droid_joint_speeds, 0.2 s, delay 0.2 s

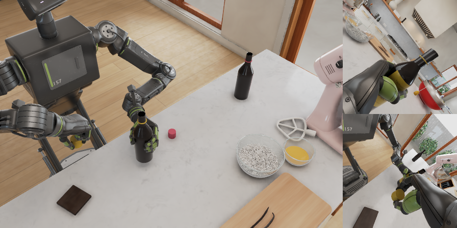R joints 111 41 -89 77 135 -89 -58, 476 -160 257, 0 0 -100, -19 98 0, 23, tips 15 27 124, 23 67 125, 6 63 125, -10 43 56, -22 42 51. L joints 40 36 -59 121 158 51 -21, 536 28 155, 55 -83 -1, -83 -55 -1, 33, tips 17 -21 122, 21 -71 124, 4 -66 124, -12 -69 120, -27 -81 109. Torso joints 428. Camera 1150 -375 1044, -53 46 -71, 65 76 1

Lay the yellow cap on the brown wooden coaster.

[-0.07, 0.51, -0.27, 0.61, -0.49, 0.76, 0.82, 0.92, 0.000, 0.000, 0.000, 0.000, 0.000, 0.000, 0.000, 0.000, 0.000, 0.000, 0.000, 0.000, 0.000, 0.000, 0.000, -0.11, 0.35, 0.23, -0.11, -0.01, -0.16, 0.23, 0.81, 0.000, 0.000, 0.000, 0.000, 0.000, 0.000, 0.000, 0.000, 0.000, 0.000, 0.000, 0.000, 0.000, 0.000, 0.000, -0.002]
